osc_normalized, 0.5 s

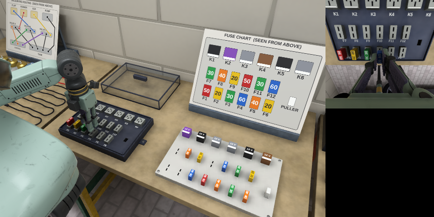R 496 145 70, 0 0 -100, 2 -100 0, 11. Base. Camera 80 -411 675, 65 39 -65, 47 -88 -5

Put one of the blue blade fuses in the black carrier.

[0.000, 0.003, -0.023, 0.000, 0.000, 0.000, 1.00, 0.000, 0.000, 0.000]
